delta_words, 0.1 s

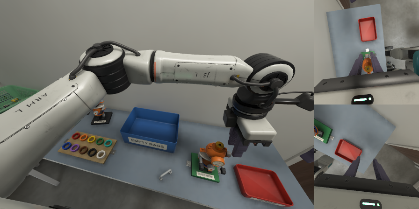R 519 351 154, 0 100 0, 98 0 18, 51. L 256 332 173, 24 97 -5, -20 0 -98, 29. Base. Head 13 40. Camera 529, 0 64 77, 100 0 0

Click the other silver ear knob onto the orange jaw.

R right 0 L up 17 tipaway 0 B500500500
